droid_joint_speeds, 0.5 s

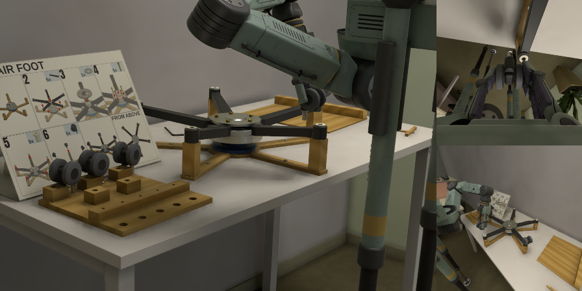R joints -67 110 61 139 35 94 -87, 404 -58 200, -35 -4 -94, 13 -99 -1, 48. Torso joints 600. Base. Camera -487 1323 513, 62 -74 -26, -76 -65 3

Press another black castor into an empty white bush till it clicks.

[0.31, 0.01, 0.05, 0.03, 0.02, -0.08, -0.05, 0.68, 0.001, 0.000, 0.000, 0.000]
